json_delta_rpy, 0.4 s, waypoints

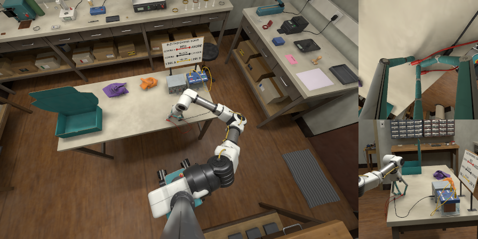R 540 -145 833, 24 25 -94, -95 28 -17, 20, tips 0 -18 200, 12 7 167, -15 9 200. Base. Camera 84 -31 1820, 37 -15 -92, -38 -93 0

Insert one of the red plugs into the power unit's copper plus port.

{"arm": {"position": {"x": 0.1, "y": 0.3, "z": -2.9}, "rotation": {"roll": 0.1, "pitch": 0.4, "yaw": 0.5}, "grip": 0.10, "thumb": {"thumb_x": 0.0, "thumb_y": 4.6, "thumb_z": 0.0}, "index": {"index_x": 0.1, "index_y": 0.1, "index_z": 0.1}, "middle": {"middle_x": 4.1, "middle_y": -2.6, "middle_z": 0.0}}, "base": {"forward": 0.1, "left": 0.3, "turn_left": 0.0}}
